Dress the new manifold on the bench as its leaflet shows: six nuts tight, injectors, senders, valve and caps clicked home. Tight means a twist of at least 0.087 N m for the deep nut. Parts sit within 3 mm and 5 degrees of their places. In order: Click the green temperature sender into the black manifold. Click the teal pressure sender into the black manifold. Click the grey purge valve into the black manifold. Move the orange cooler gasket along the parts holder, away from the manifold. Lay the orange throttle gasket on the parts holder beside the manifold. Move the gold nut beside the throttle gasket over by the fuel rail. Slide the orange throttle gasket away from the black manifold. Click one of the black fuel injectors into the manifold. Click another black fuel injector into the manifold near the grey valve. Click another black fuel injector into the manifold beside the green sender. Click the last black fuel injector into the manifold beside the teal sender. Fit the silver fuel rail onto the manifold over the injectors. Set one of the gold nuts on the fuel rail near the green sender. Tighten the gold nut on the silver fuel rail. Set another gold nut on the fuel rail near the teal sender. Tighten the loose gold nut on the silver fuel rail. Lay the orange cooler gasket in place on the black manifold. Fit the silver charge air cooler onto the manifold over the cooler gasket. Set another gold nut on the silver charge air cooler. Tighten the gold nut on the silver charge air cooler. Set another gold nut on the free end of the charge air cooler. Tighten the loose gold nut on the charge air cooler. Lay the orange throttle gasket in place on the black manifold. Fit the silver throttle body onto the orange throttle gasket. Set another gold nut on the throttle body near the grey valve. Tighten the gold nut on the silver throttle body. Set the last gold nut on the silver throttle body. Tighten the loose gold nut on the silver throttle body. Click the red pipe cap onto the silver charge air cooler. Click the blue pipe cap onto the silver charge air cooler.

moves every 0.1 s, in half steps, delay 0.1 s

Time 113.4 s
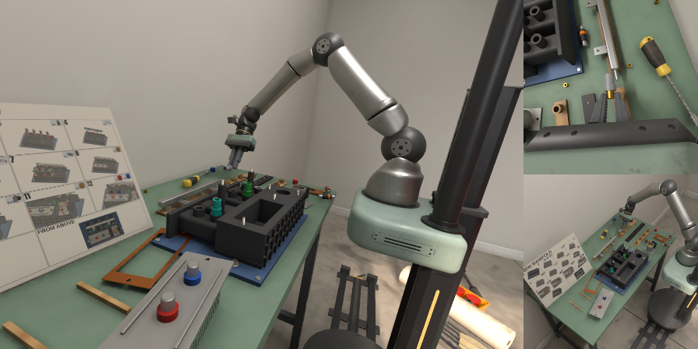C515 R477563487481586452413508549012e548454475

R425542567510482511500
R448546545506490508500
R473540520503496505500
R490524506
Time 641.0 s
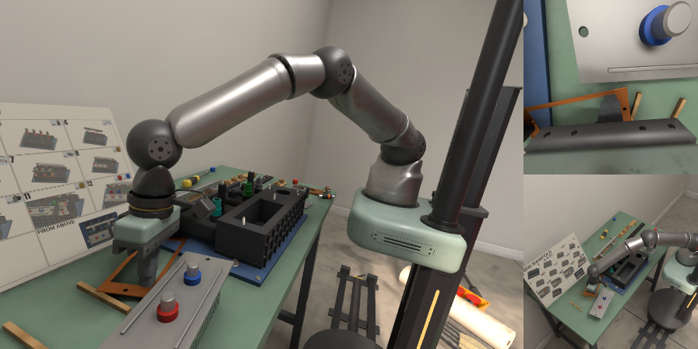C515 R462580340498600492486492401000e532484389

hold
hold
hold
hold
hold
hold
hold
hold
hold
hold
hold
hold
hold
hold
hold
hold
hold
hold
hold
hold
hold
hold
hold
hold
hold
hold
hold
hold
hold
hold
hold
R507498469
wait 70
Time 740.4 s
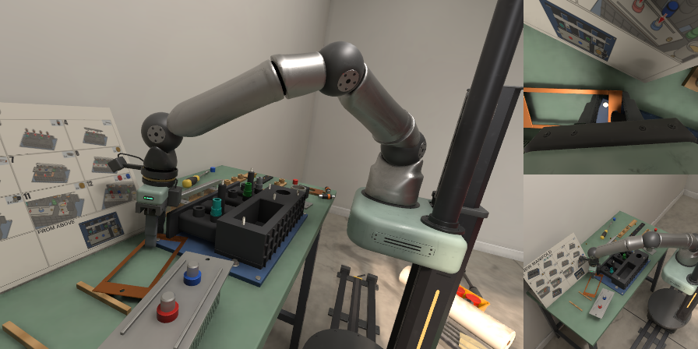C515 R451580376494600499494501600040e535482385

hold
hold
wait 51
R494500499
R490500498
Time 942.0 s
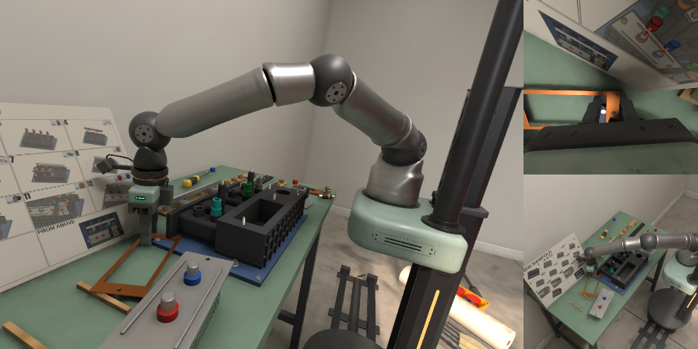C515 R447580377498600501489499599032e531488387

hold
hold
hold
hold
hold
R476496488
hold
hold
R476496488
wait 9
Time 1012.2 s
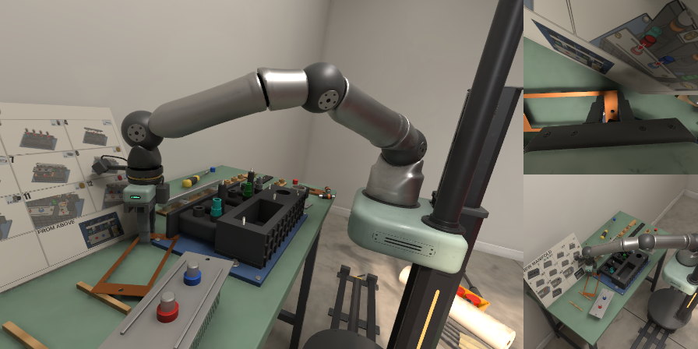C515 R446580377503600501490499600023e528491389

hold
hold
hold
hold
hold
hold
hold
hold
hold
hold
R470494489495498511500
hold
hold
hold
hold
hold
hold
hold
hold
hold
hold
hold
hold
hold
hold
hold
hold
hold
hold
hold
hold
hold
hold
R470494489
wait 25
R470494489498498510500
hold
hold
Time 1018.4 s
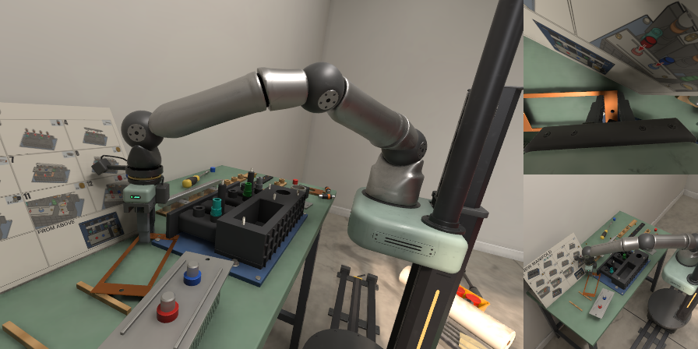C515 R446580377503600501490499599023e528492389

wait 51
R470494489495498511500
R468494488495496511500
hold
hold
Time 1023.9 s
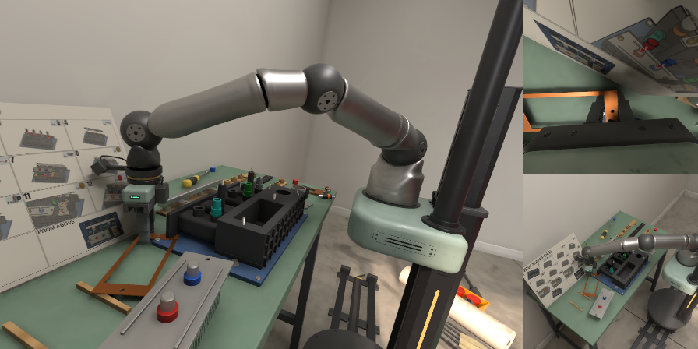C515 R446580377503600502489499599023e528492389

hold
hold
hold
hold
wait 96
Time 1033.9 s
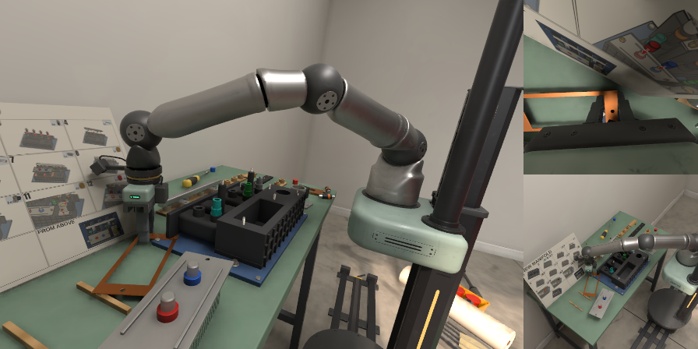C515 R446580377503600501488499599023e528492390

hold
R468494488497496512500
hold
hold
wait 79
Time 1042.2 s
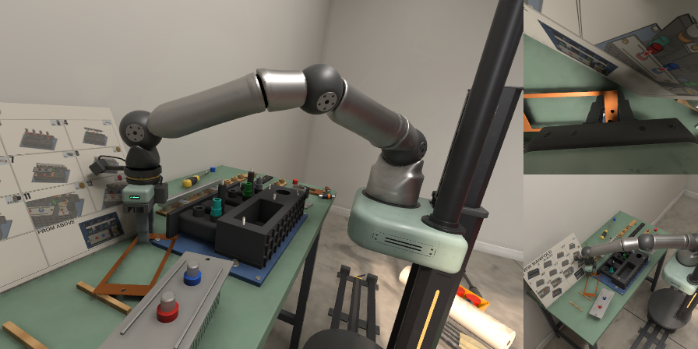C515 R446580377503600502487499599023e528492390

hold
hold
hold
hold
hold
hold
hold
hold
hold
hold
hold
hold
hold
hold
hold
hold
hold
hold
hold
hold
hold
R470494489495498511500
R468494488495496511500
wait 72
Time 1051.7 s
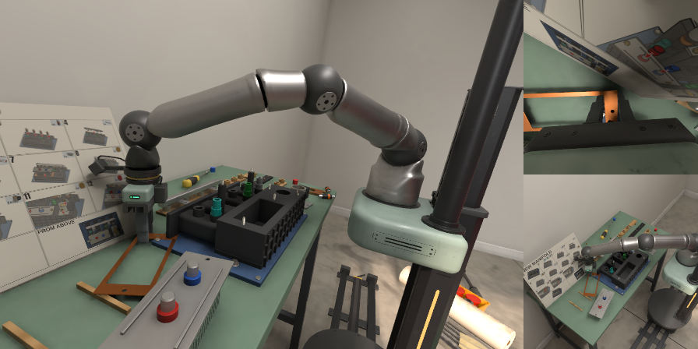C515 R446580377503600501485499599023e528492390

hold
hold
hold
hold
hold
hold
hold
hold
hold
hold
hold
hold
hold
hold
hold
hold
hold
hold
hold
hold
hold
hold
hold
hold
hold
hold
hold
hold
hold
hold
hold
R470494489497496512500
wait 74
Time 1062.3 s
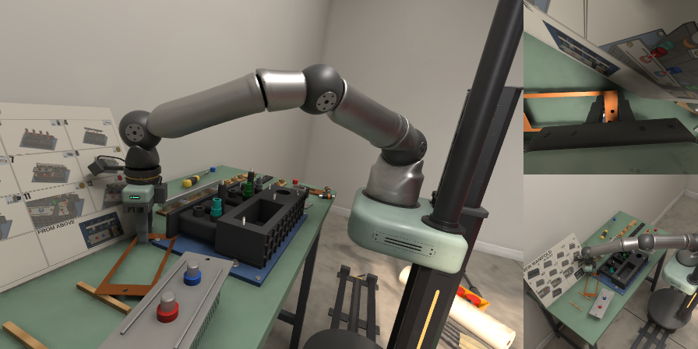C515 R445580377502600501484499599023e528492390

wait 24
R469494491496500509500
hold
hold
hold
R470494489496498509500
R470494489496496509500
hold
hold
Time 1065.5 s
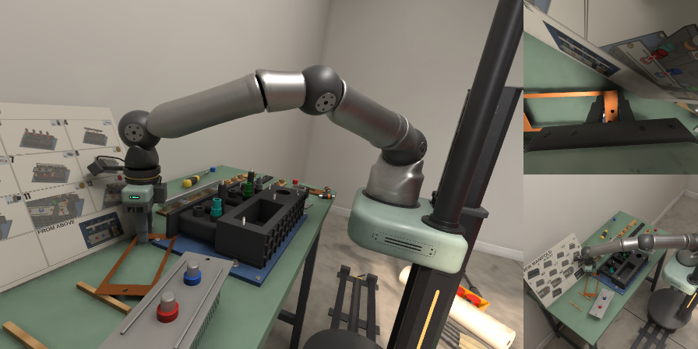C515 R445580377503600501484499599023e527493390

hold
hold
hold
hold
hold
hold
hold
hold
hold
hold
hold
hold
hold
hold
hold
hold
hold
hold
hold
hold
hold
hold
hold
hold
hold
hold
hold
hold
hold
hold
hold
hold
hold
hold
hold
R469494491
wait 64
R469494491497498512500
R467494490497496512500
hold
hold
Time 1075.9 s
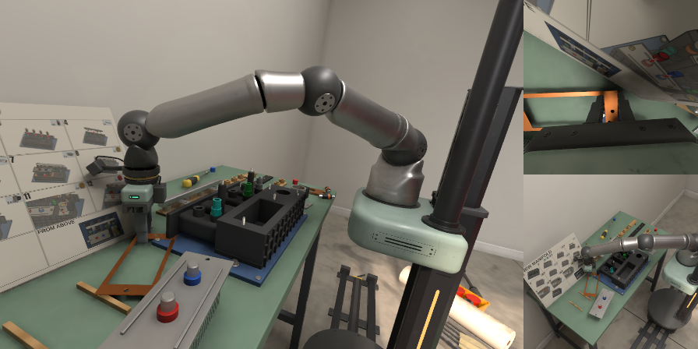C515 R445580377503600501483500598023e527493390

hold
hold
hold
hold
hold
hold
hold
hold
hold
hold
hold
hold
hold
hold
hold
hold
hold
hold
hold
hold
hold
hold
hold
hold
hold
hold
hold
hold
hold
hold
hold
hold
hold
hold
hold
hold
hold
hold
hold
hold
hold
hold
R469494491
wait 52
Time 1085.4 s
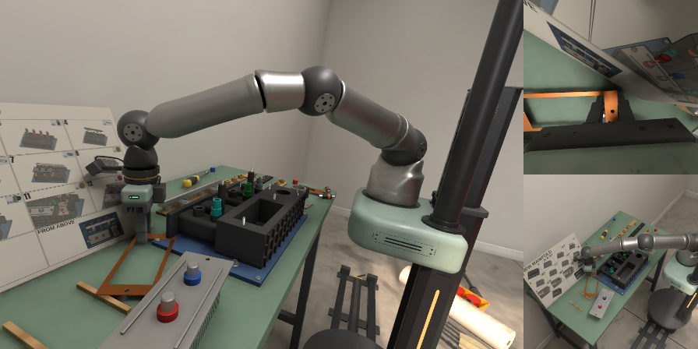C515 R445580376503600501482499598023e527493390

hold
hold
hold
hold
hold
R469494491
R467494490497496512500
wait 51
R469494491
hold
hold
hold
hold
hold
hold
hold
hold
hold
hold
hold
hold
hold
hold
hold
hold
hold
hold
hold
hold
hold
hold
hold
hold
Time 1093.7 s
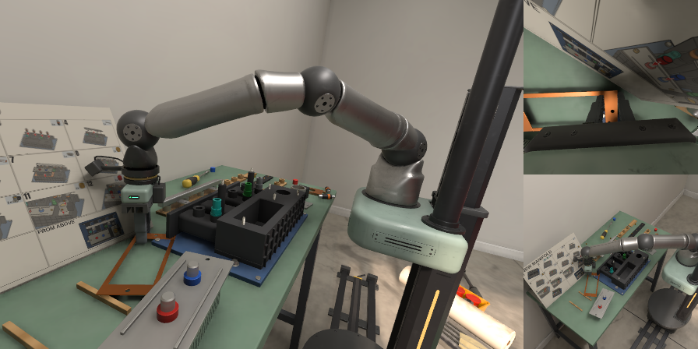C515 R445580376503600501481499598023e527493390

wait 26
R469494491
R469494491496496509500
hold
hold
hold
hold
hold
hold
hold
hold
hold
hold
hold
hold
hold
hold
hold
hold
hold
hold
hold
hold
hold
R469494491
hold
hold
hold
R469494491497498512500
hold
hold
hold
hold
hold
hold
hold
hold
hold
hold
hold
hold
hold
hold
hold
hold
hold
hold
hold
hold
hold
hold
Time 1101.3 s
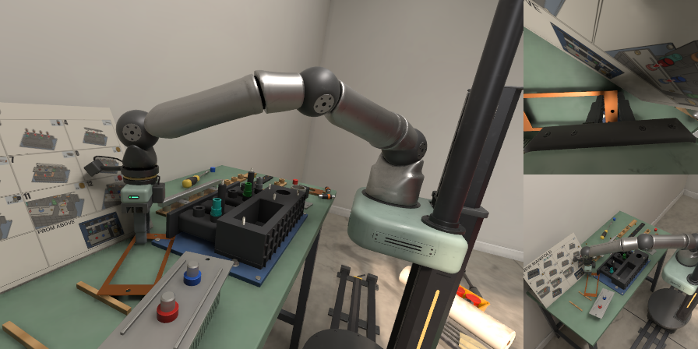C515 R444580376503600501480500598023e527494391

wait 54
R469494491
R469494491498496510500
hold
hold
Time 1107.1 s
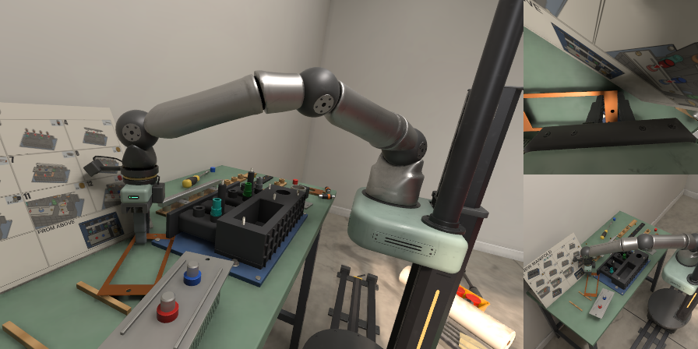C515 R444580376503600501479499598023e527494391

hold
hold
hold
hold
hold
hold
hold
hold
hold
hold
hold
hold
hold
hold
R469494491495498511500
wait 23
R469494491
hold
hold
hold
hold
hold
hold
hold
hold
hold
hold
hold
hold
hold
hold
hold
hold
hold
R469494491497498512500
hold
hold
hold
hold
hold
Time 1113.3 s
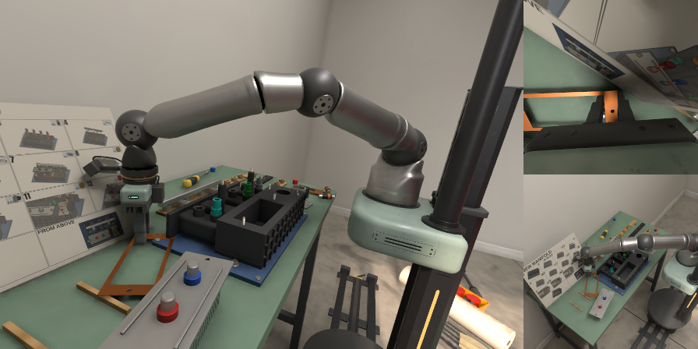C515 R444580376503600501479500598023e526494391

hold
hold
hold
hold
hold
hold
hold
hold
hold
hold
hold
hold
hold
hold
hold
hold
hold
hold
hold
hold
hold
hold
hold
hold
hold
hold
hold
hold
hold
hold
hold
hold
hold
hold
hold
hold
hold
hold
R469494491
R467494490497496512500
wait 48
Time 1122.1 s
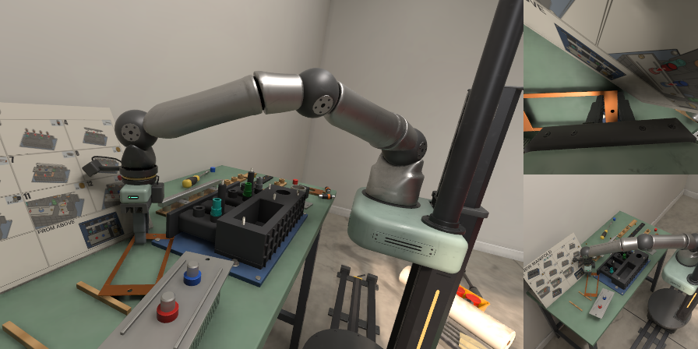C515 R444580376503600501477500597023e526494391

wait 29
R469494491
hold
hold
hold
hold
hold
hold
hold
hold
hold
hold
hold
hold
hold
hold
hold
hold
hold
hold
hold
hold
hold
hold
hold
hold
R469494491495498511500
R467494490495496511500
hold
hold
hold
hold
hold
hold
hold
hold
hold
hold
hold
hold
hold
hold
hold
hold
hold
hold
hold
hold
hold
hold
hold
hold
hold
hold
hold
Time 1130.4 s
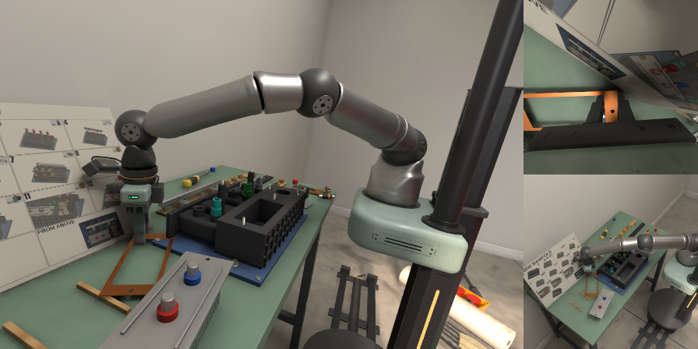C515 R444580376503600500477500597023e526494391

hold
hold
hold
hold
hold
hold
hold
hold
hold
hold
hold
hold
hold
hold
hold
hold
hold
hold
hold
hold
hold
hold
hold
hold
hold
hold
hold
hold
hold
hold
hold
hold
hold
hold
hold
hold
hold
hold
hold
hold
hold
hold
hold
hold
hold
hold
hold
hold
hold
hold
hold
hold
hold
hold
hold
hold
hold
hold
hold
hold
hold
hold
hold
hold
hold
hold
hold
hold
hold
hold
hold
hold
hold
hold
hold
hold
R467494490497496512500
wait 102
R467494492497508512500
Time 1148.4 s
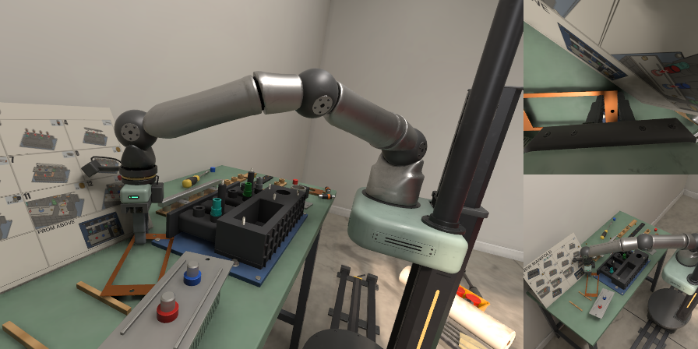C515 R444580376503600501476500597023e526494391

R467494492497514512500
R467494492497512512500
hold
hold
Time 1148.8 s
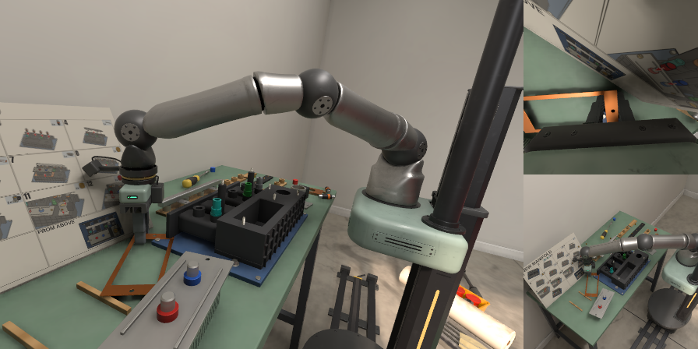C515 R444580376504600501480500598022e526494391

hold
hold
hold
hold
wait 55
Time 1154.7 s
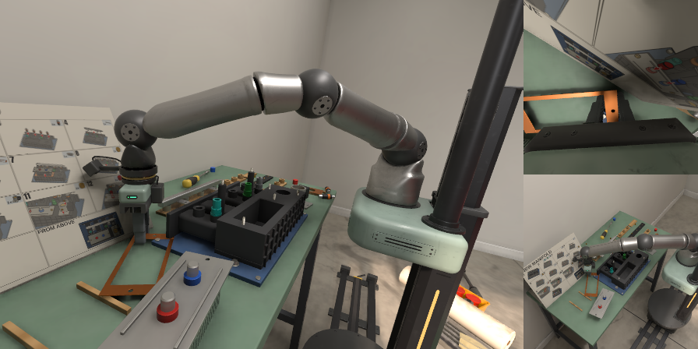C515 R444580376504600501481500598022e526495391

hold
hold
hold
hold
hold
hold
hold
hold
R467494492497506512500
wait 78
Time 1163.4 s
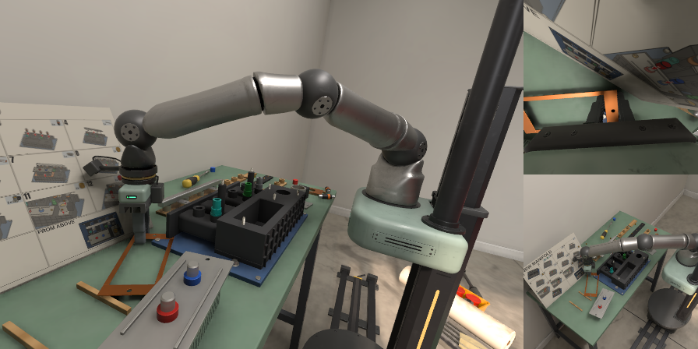C515 R444580376504600501482500598022e526495391

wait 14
R467494492497504514500
R467494492497506514500
hold
hold
hold
hold
hold
hold
hold
hold
hold
hold
hold
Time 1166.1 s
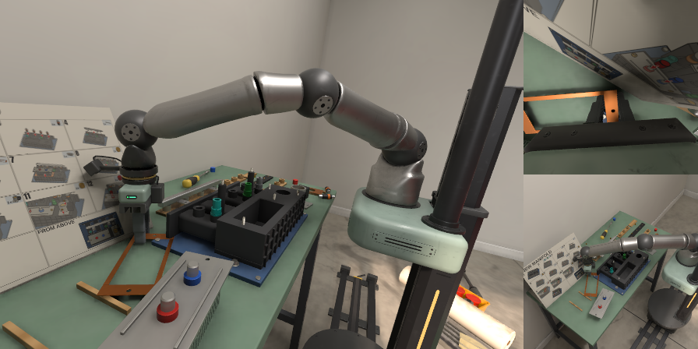C515 R444580376503600501483500599022e526494391

hold
hold
hold
hold
R467494492497504512500
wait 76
R467494492497504512500
hold
hold
hold
hold
hold
hold
hold
hold
hold
hold
hold
hold
hold
hold
R467494492497504512500
hold
hold
hold
hold
hold
hold
hold
hold
hold
hold
hold
hold
hold
hold
hold
hold
hold
hold
hold
hold
hold
hold
hold
hold
hold
hold
hold
hold
hold
hold
hold
hold
hold
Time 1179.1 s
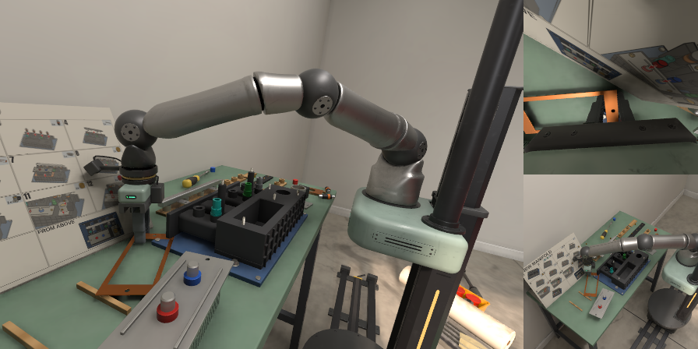C515 R444580376504600501484500599022e526494391

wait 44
R467494492497504512500
hold
hold
hold
hold
hold
hold
hold
hold
hold
hold
hold
hold
hold
hold
hold
hold
hold
hold
hold
hold
hold
hold
hold
hold
hold
hold
hold
hold
hold
hold
hold
hold
R467494492497504512500
hold
hold
hold
hold
hold
hold
hold
hold
hold
hold
hold
hold
hold
hold
hold
hold
hold
hold
hold
hold
hold
hold
hold
hold
hold
hold
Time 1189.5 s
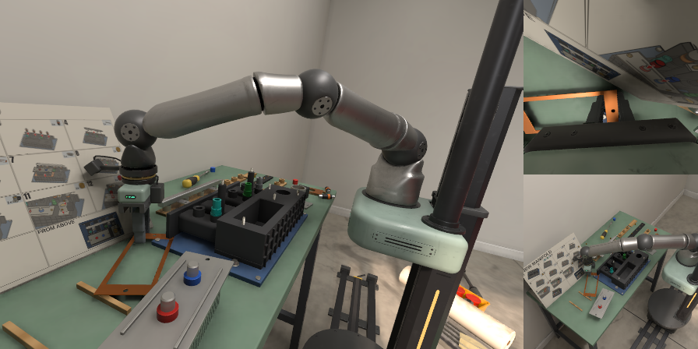C515 R444580376504600501486499599022e526495391

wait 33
R467494492497504512500
R466494494
hold
hold
hold
hold
hold
R466494494497504514500
hold
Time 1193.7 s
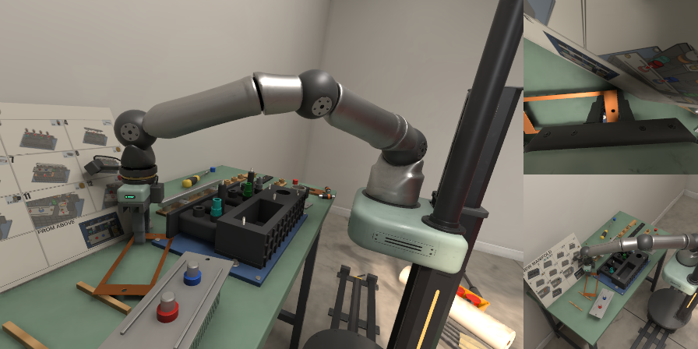C515 R444580376504600501487499599022e526495391

hold
hold
hold
hold
R466494494497504512500
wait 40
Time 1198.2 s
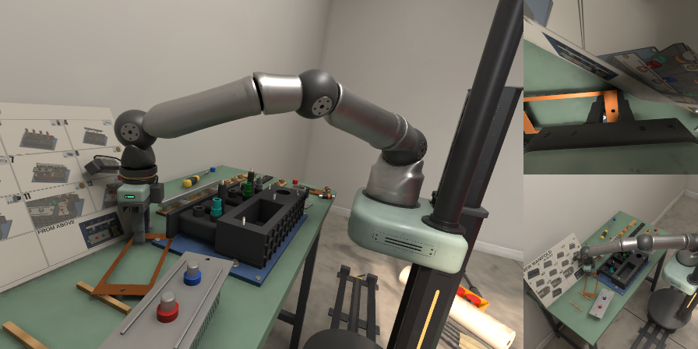C515 R444580376504600501488499599022e526495391

hold
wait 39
R467494490497498512500e503504495
R468494488497496512500
hold
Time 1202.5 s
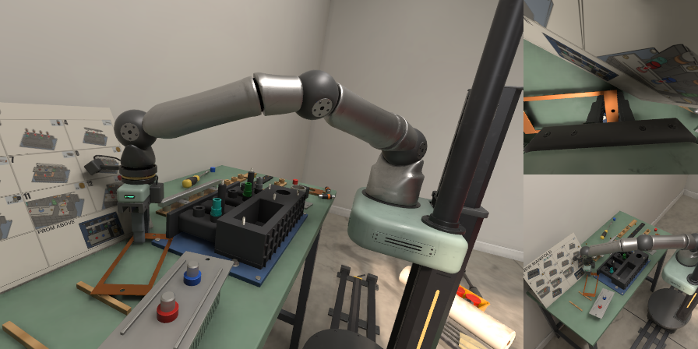C515 R444580376503600501487499599022e526495391

hold
hold
hold
hold
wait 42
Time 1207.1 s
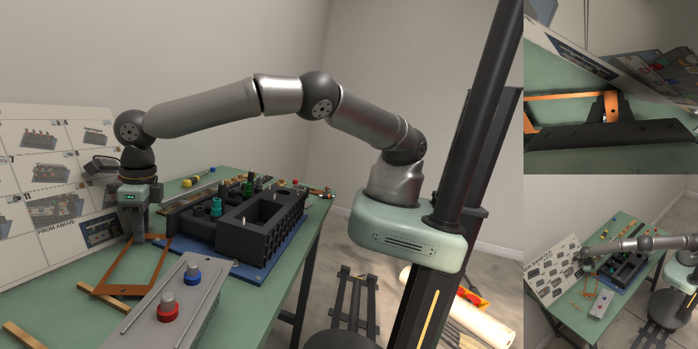C515 R444580376503600501486499599022e526496390

hold
hold
hold
hold
hold
hold
hold
hold
hold
hold
hold
hold
hold
hold
hold
hold
hold
hold
hold
hold
hold
hold
hold
hold
hold
hold
hold
hold
hold
hold
hold
hold
hold
hold
hold
hold
hold
hold
hold
hold
hold
hold
hold
hold
hold
R470496489495498511500
R468496488
hold
hold
hold
hold
hold
hold
hold
hold
hold
hold
hold
hold
R468494488497498512500
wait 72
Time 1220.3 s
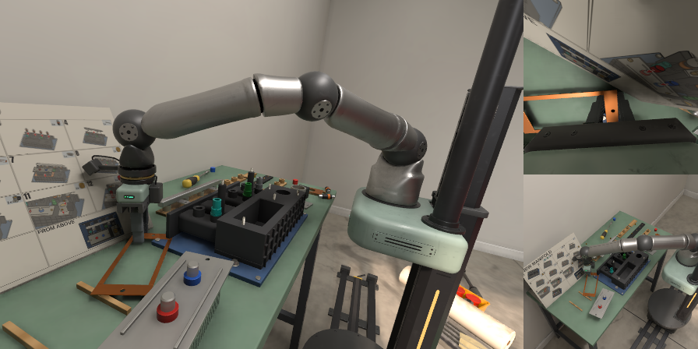C515 R443580376503600502485499599022e526496390

hold
hold
hold
hold
hold
hold
hold
hold
R468496488495498511500
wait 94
R467496490
hold
hold
hold
hold
hold
hold
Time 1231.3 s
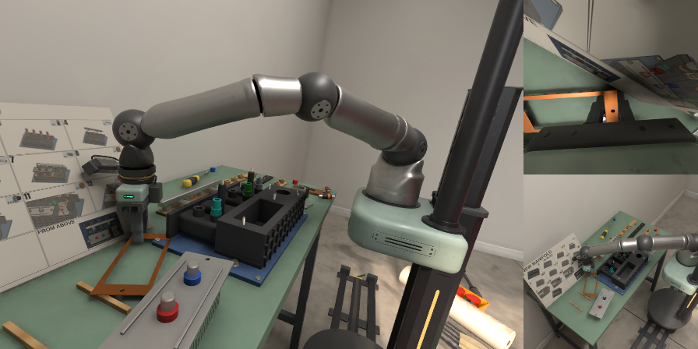C515 R443580376503600501485500599022e526496391

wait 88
R467496490
hold
hold
hold
hold
hold
hold
hold
hold
hold
hold
hold
hold
hold
hold
hold
hold
hold
hold
hold
hold
hold
hold
hold
hold
hold
hold
hold
hold
hold
hold
hold
hold
hold
hold
hold
hold
hold
hold
hold
hold
hold
hold
hold
hold
hold
hold
hold
hold
hold
hold
hold
hold
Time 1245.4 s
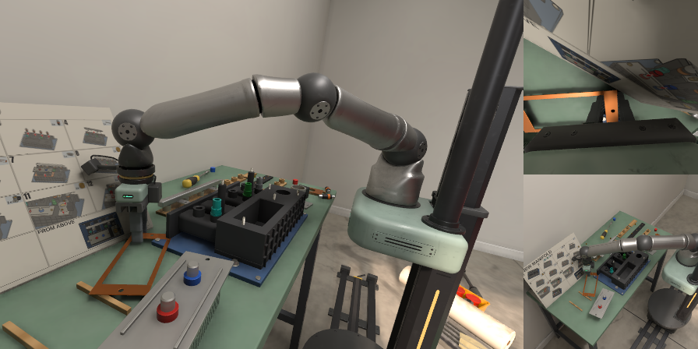C515 R443580376503600501485500599022e526497391

hold
hold
hold
hold
hold
hold
hold
hold
hold
hold
hold
hold
hold
hold
hold
hold
hold
hold
hold
hold
hold
hold
hold
hold
hold
hold
hold
hold
hold
hold
hold
hold
hold
hold
hold
hold
hold
hold
hold
hold
hold
R467496490
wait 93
R468496488
hold
hold
hold
hold
hold
hold
hold
hold
hold
hold
hold
hold
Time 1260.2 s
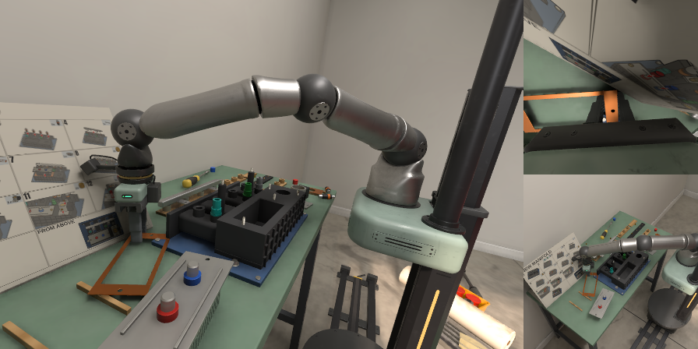C515 R442580376503600501485500599022e525497391

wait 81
R468496488
hold
hold
hold
hold
hold
hold
hold
hold
hold
hold
hold
hold
hold
hold
hold
hold
hold
hold
hold
hold
hold
hold
hold
hold
hold
hold
hold
hold
hold
hold
hold
hold
hold
hold
hold
hold
hold
hold
hold
hold
hold
hold
hold
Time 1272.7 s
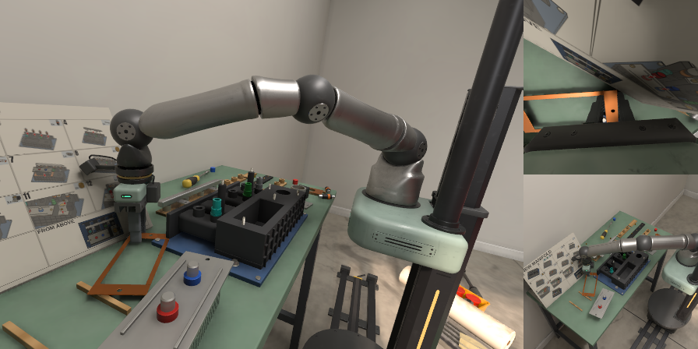C515 R442580376503600501484500599022e525498391

hold
hold
hold
hold
hold
hold
hold
hold
hold
hold
hold
hold
hold
hold
hold
hold
hold
hold
hold
hold
hold
R469496491
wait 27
R471496485497498512500
R472496481497496512500
hold
R472496481497496512500
hold
hold
hold
hold
hold
hold
hold
hold
hold
hold
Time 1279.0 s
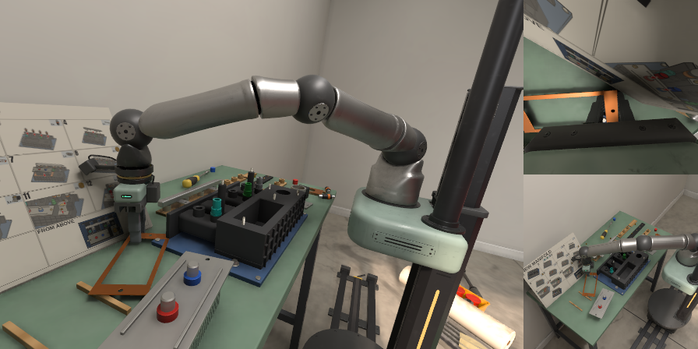C515 R442580376503600501483499599022e525498391

hold
hold
hold
hold
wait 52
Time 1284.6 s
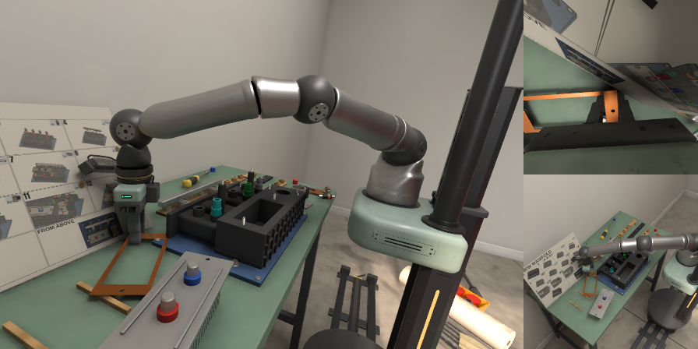C515 R442580376503600501482499598022e525498391

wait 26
R474496481495498511500
R474496480496494509500
hold
hold
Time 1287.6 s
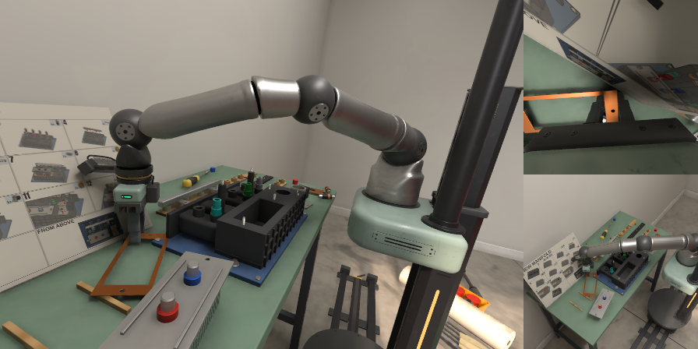C515 R442580376503600502481499598022e525498391

hold
hold
hold
hold
hold
R474496481
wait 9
R474496481
hold
hold
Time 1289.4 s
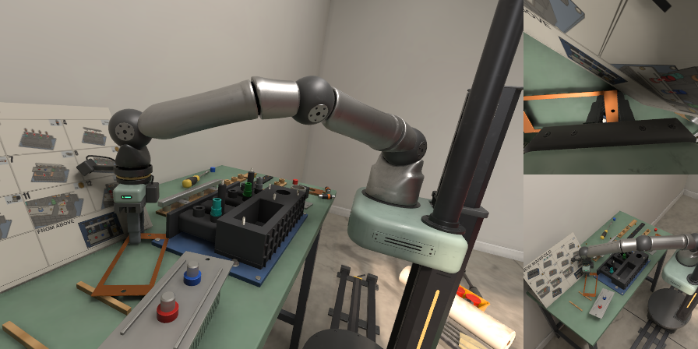C515 R442580375503600502479499598022e525498391

hold
hold
hold
hold
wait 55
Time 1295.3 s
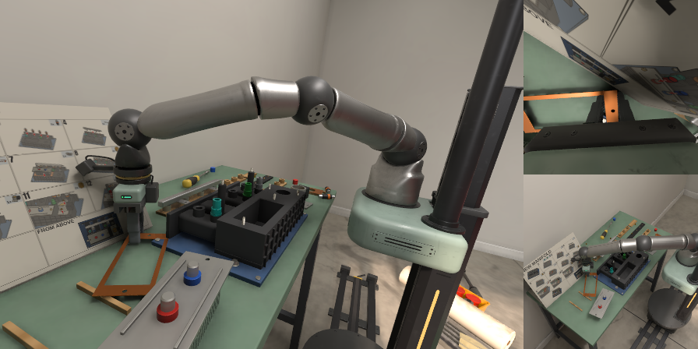C515 R441580375503600502478499598022e525498391

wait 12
R474496481495498511500
R474496480495494511500
hold
hold
hold
hold
hold
hold
hold
hold
hold
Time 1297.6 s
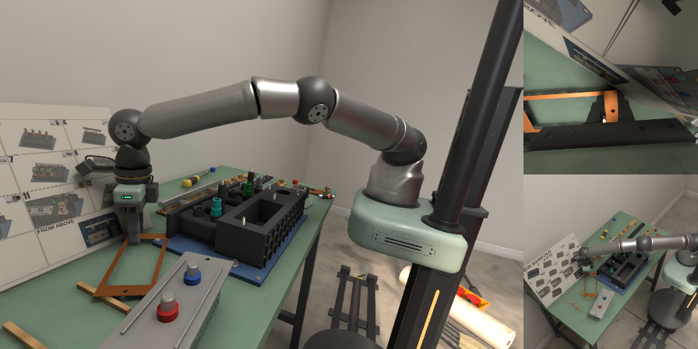C515 R441580375503600502477499597022e525498391

hold
hold
hold
hold
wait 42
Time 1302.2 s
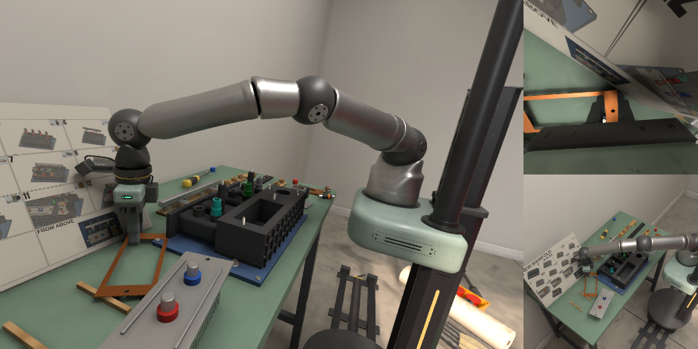C515 R441580375502600502476499597022e525498391

hold
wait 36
R480496481496498509500
R486496480496494509500
R490496479496492509500
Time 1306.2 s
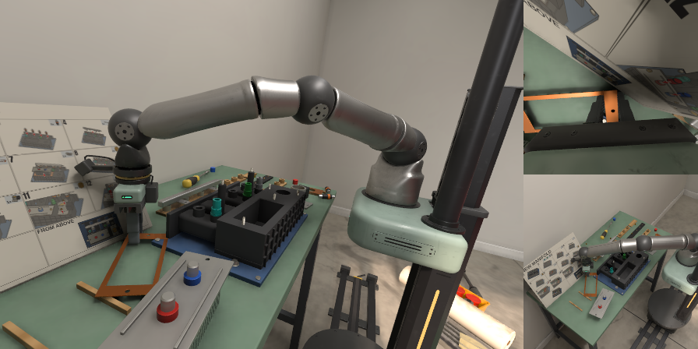C515 R441580375502600502476499597022e525498391

R495496478496492507500
hold
hold
hold
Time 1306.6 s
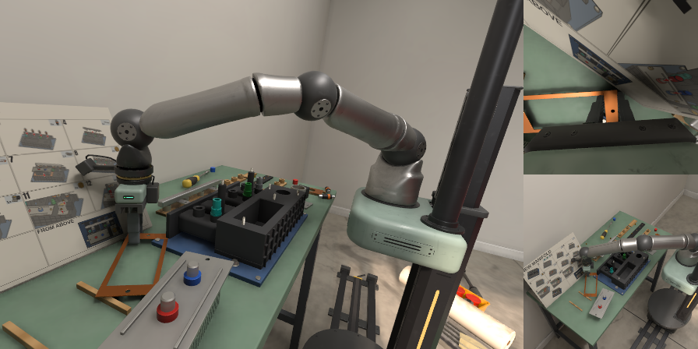C515 R441580375500600501474499597022e526496390

hold
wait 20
R494496480495496503500
hold
hold
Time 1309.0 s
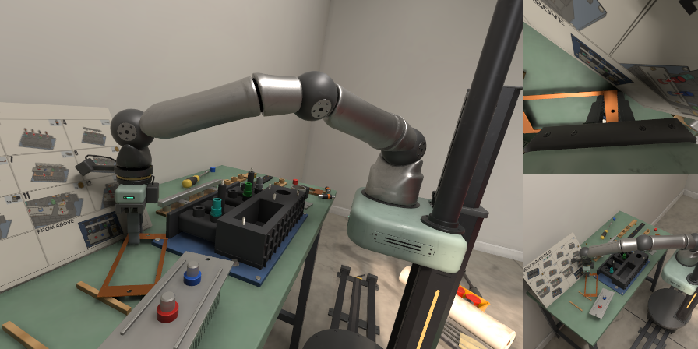C515 R441580375500600501473499596022e526496390

hold
hold
hold
hold
hold
hold
hold
hold
hold
hold
hold
hold
hold
hold
hold
R495496478495494503500
R495496478495492503500
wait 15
